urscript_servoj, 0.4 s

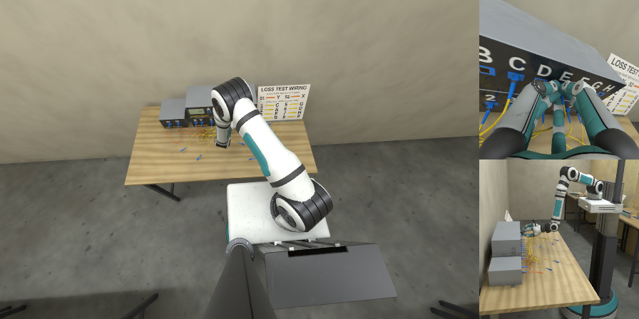R joints -31 66 102 -132 69 -71, 690 177 155, 94 -25 -22, -32 -83 -45, 10, tips 0 -12 148, 7 0 144, 8 11 149, -9 11 150, -5 0 142. Torso joints 867. Base. Camera 4 184 950, 41 -3 -91, -8 -100 0
servoj([-0.5443, 1.1533, 1.7886, -2.2994, 1.2108, -1.2416])
rq_move(238)
set_thumb([0.000, -0.012, 0.148])
set_index([0.007, 0.000, 0.144])
set_middle([0.008, 0.011, 0.149])
set_ring([-0.009, 0.011, 0.150])
set_little([-0.005, 0.000, 0.142])
set_torso([0.867])
set_base([0.000, 0.000, 0.0000])

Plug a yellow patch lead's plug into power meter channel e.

servoj([-0.5459, 1.1522, 1.7923, -2.2983, 1.2117, -1.2408])
rq_move(215)
set_thumb([0.000, -0.018, 0.147])
set_index([0.014, -0.004, 0.145])
set_middle([0.013, 0.018, 0.148])
set_ring([-0.014, 0.018, 0.150])
set_little([-0.013, -0.004, 0.144])
set_base([0.000, 0.000, 0.0005])
